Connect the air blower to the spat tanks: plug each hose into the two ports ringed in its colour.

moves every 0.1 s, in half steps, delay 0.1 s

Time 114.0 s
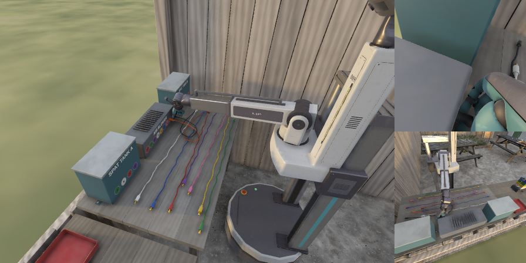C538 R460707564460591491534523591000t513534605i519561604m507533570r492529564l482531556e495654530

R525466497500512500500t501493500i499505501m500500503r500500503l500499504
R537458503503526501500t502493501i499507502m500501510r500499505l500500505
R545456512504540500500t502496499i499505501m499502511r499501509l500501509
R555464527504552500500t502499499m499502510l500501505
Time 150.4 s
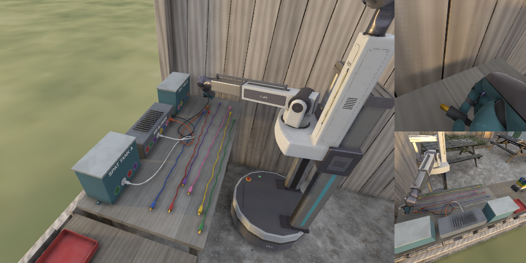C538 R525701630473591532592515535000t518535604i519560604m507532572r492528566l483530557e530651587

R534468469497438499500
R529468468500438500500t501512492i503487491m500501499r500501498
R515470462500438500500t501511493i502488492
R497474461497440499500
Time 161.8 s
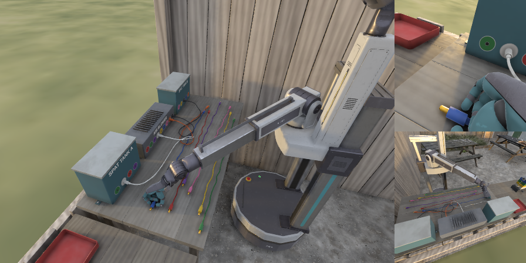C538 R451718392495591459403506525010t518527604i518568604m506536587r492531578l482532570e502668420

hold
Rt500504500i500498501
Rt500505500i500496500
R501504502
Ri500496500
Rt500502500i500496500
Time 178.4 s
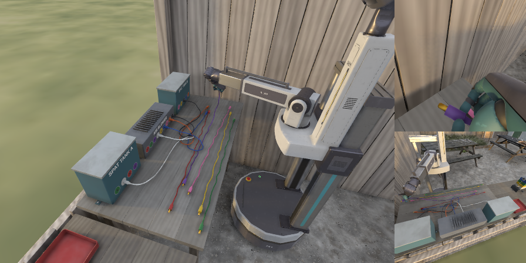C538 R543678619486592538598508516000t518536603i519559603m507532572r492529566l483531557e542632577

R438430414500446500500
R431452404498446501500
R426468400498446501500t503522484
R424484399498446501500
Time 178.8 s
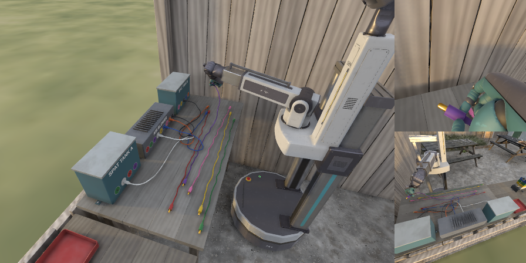C538 R531663602473592530585508551000t518536604i519559603m507532570r492528564l483531556e543619557

R422494395498446501500
R422500395498448501500
R424500394498450501500
R421502393498452501500
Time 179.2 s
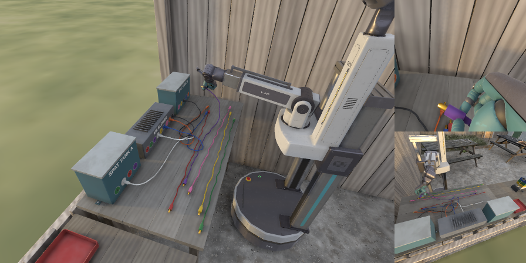C538 R515660580465592517560508579000t519536604i519559603m507532570r492528564l483531556e541617538

R421502393497456499500
R422502395497466499500
R422500395498476501500
R422502395
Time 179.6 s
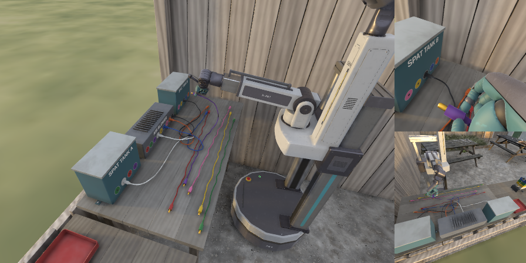C538 R499660557462592505534508594000t519536604i519559603m507532570r492528564l483531556e535617522

R418502392496494502500
R418504392t502520485i505480485m500500499
R422506395498500501500i505480484
R424516394t502522483i505479483
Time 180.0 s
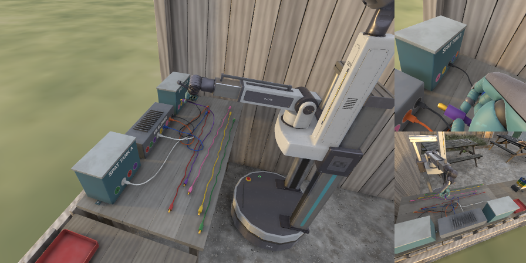C538 R482660535461592503528509595000t519536604i519559603m507533570r492528564l483531556e521617504

R425526396t502520485i505480485
R428544403i505480484
R433560410t502521483i505479483
R445582424
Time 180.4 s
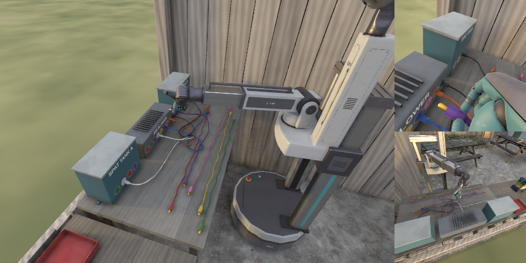C538 R467666513461592503529509595000t519536604i519559603m507532570r492528564l483531556e505621486

R452600436
R460610453
R465614463
R468606473
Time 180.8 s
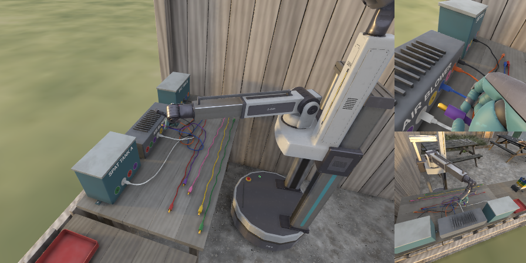C538 R456685499461592503529509595000t519536604i519560603m507532570r492528564l483531556e495638473

R468590484
R471566494
R476546500
R488522503
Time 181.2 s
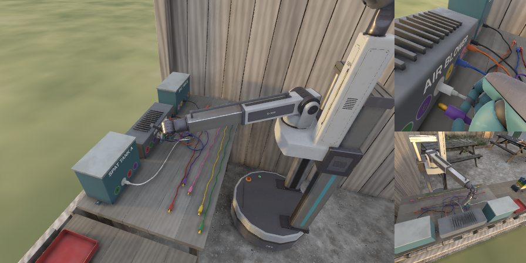C538 R449705494461592503529509595000t519536604i519560603m507532570r492528564l483531556e488655469

R495506504t501518486i504481486l501500500
Rt500514490i503485490m500499499r500500497l500500499
Rt500509493i502489493
Rt500508494i502490494r500500498
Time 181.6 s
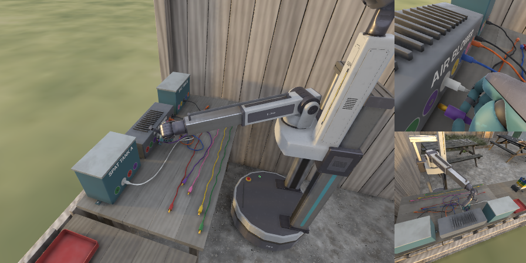C538 R447708495461592503529509595000t518536604i519560604m507532569r492528564l483531556e486658470

Rt500507494l501500501
hold
R501498502m500501501r500501500
hold
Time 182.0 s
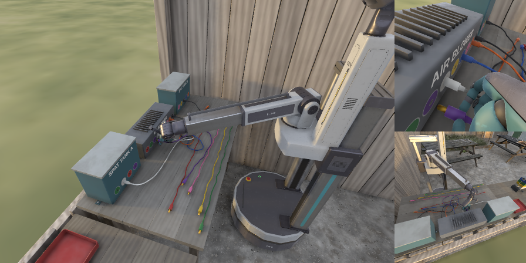C538 R447708495461592503529509595000t518536604i520561604m507532569r492528563l483531555e486657470

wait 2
R497500504
R494502505500502500500
R492502506498504501500
R490502507498504501500
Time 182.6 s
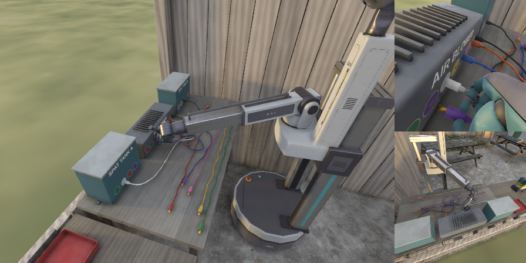C538 R447708495461592503529509595000t518536603i520561604m507532570r493529563l483531556e486657470

R489500505
R489500505
R491498504
R491500504
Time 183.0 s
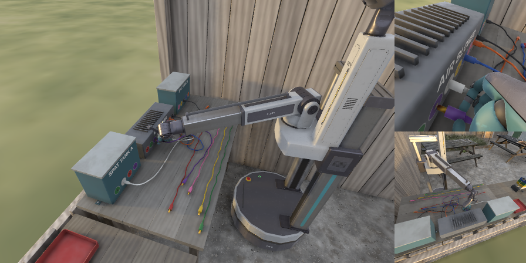C538 R445708496461592503531510595000t518536603i520561604m507532570r493529563l483531556e483658471

R488500503
R490500502
R492500502t502510493i501486491r499500499l500500502
Rt503513492i502484490
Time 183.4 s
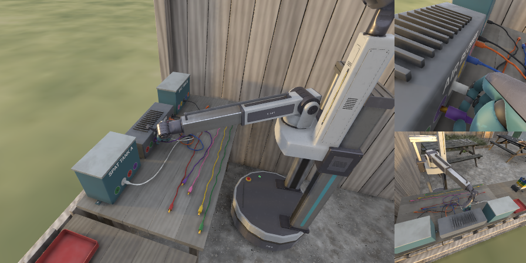C538 R443708496461592503531510595000t517536603i520561604m507532570r493529563l483531556e482658471

R494500501500500500500t504515490i502482487
Rt504518488i502481486l501500501
Rt504521486i504479484
Rt504522484i505479483
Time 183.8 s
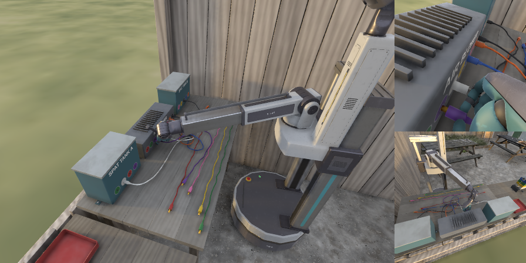C538 R443708496461592503531510595000t517536603i519560603m507532570r492529564l483531556e481658471

R491500504500498500500
R481502507500496500500
R475502507499496498500
R471500505
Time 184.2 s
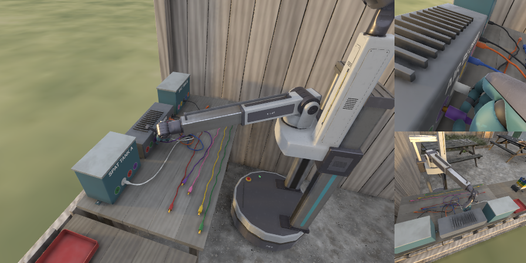C538 R442708496461592503530510595000t517536604i519559603m507532570r492529564l483531556e481658471

R470500503
R472504502
R481504502
R482502504
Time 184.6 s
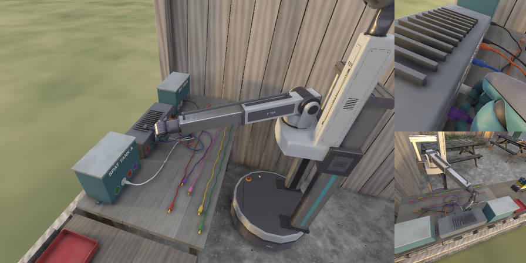C538 R440708497461592503530510595000t515537603i519560602m507532570r492529564l483531556e478658471

R487502506
R495502503
R497502504
R496502502
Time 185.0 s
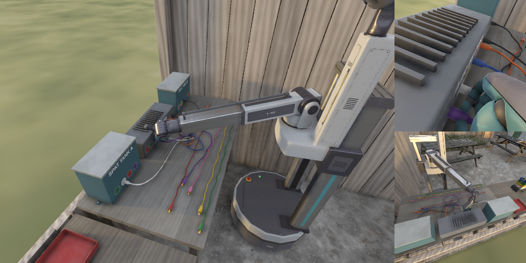C538 R440708497461592503529510595000t516537603i519560602m507532570r492529564l483531556e479658472

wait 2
R496500502t503516489i503484490r500500499
Rt501505497i501495497r500500499l500500501
R499500503t500499500i499500500r499500500l500500499
R499498503i499500500r499500500l501500500
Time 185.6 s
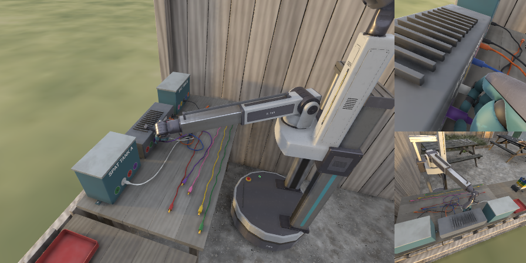C538 R441707497461592502529510595000t516536604i519561603m507532570r492529564l483531556e479657471

R503496501t500499500i500500499r500500499l501500500
R506490499500500500500t500499499i500500499r501500500
R514480498t501497500i500502500
R522468494t501492500i499507502m500500503r500500503l500500506
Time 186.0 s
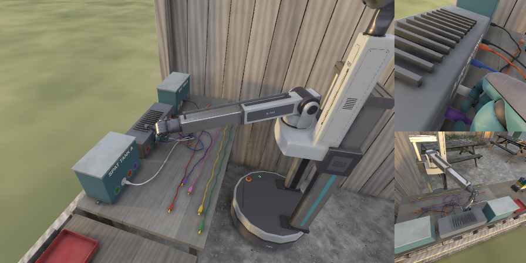C538 R441706496461592502529510595000t516534604i519562602m507532570r492529564l483531556e480657471

R532454492i499506502m500502511r499501507l500500505
R540446490m500501508r499501505l499500507
R545442488i500501501m500501506r500500506l500501509
R543446488m500501503r500500505l500501507
